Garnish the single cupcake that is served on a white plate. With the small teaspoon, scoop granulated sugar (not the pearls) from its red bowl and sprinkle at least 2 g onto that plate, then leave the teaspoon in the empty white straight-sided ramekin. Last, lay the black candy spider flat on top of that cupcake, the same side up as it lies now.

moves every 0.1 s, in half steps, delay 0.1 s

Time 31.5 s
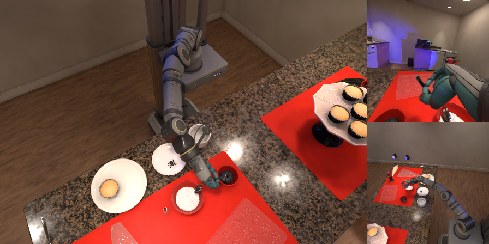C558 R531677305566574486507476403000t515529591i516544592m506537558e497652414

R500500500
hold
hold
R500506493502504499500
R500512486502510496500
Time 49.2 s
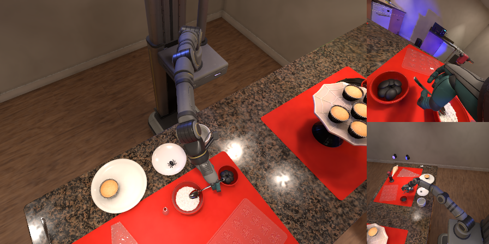C558 R530692309527596497530488405012t514522590i514557592m505536562e505652413

hold
hold
hold
hold
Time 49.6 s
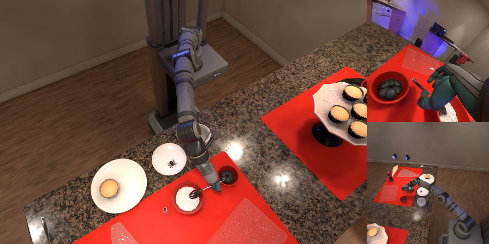C558 R530692309527596497530488405012t514522590i514557592m505536562e505652413

hold
hold
hold
hold
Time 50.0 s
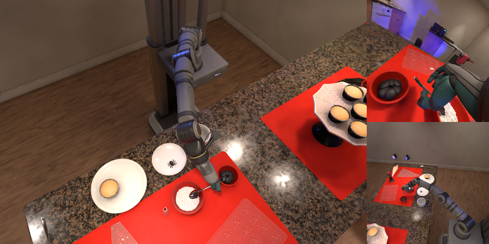C558 R530692309527596497530488405012t514522590i514557592m505536562e505652413

hold
hold
hold
hold
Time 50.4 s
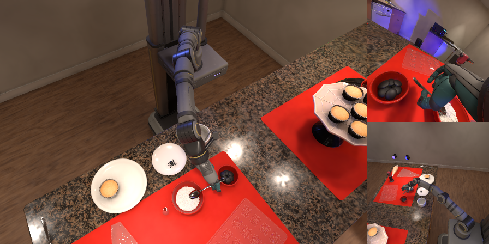C558 R530692309527596497530488405012t514522590i514557592m505536562e505652413

hold
hold
hold
hold
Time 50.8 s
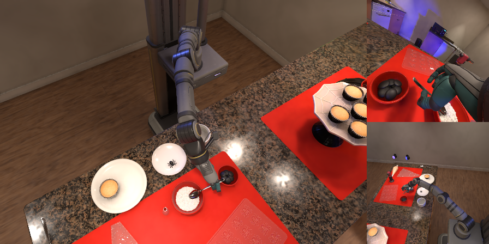C558 R530692309527596497530488405012t514522590i514557592m505536562e505652413

hold
hold
hold
hold
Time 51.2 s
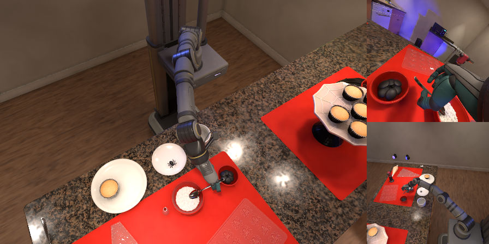C558 R530692309527596497530488405012t514522590i514557592m505536562e505652413

hold
hold
hold
hold
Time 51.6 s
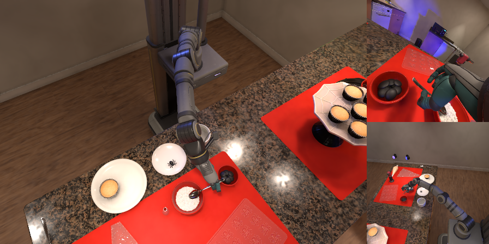C558 R530692309527596497530488405012t514522590i514557592m505536562e505652413

hold
hold
hold
hold
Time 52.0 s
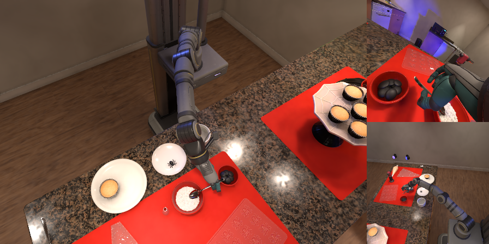C558 R530692309527596497530488405012t514522590i514557592m505536562e505652413

hold
hold
hold
hold
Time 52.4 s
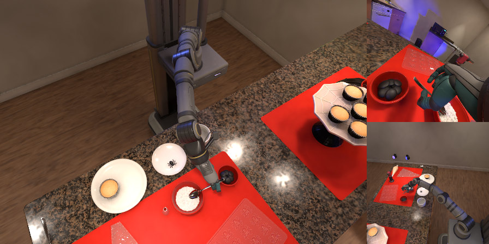C558 R530692309527596497530488405012t514522590i514557592m505536562e505652413

hold
hold
hold
hold
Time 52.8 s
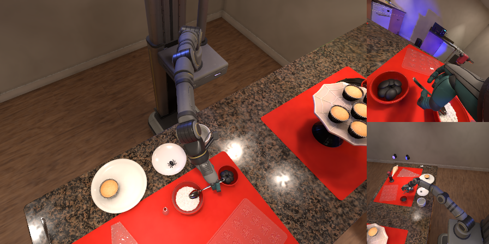C558 R530692309527596497530488405012t514522590i514557592m505536562e505652413

hold
hold
hold
hold
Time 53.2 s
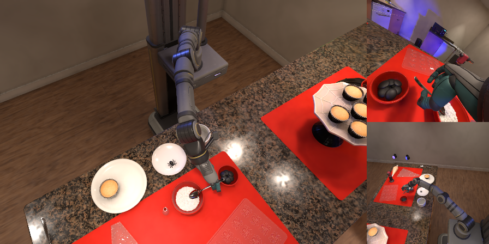C558 R530692309527596497530488405012t514522590i514557592m505536562e505652413

hold
hold
hold
hold
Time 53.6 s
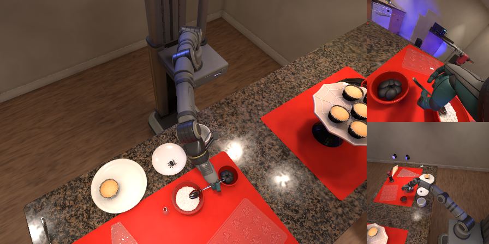C558 R530692309527596497530488405012t514522590i514557592m505536562e505652413

hold
hold
hold
hold
